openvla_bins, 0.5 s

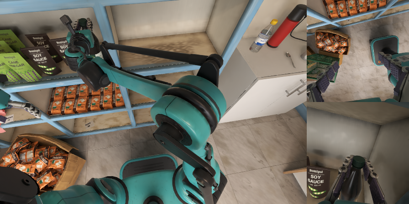R -301 -344 634, -19 -79 59, 98 -17 10, 29. L -504 62 562, 0 51 86, 99 -14 8, 116. Camera 1510, 0 -51 -86

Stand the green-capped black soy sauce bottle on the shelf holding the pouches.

128 129 131 128 128 128 2 128 128 128 128 128 128 255
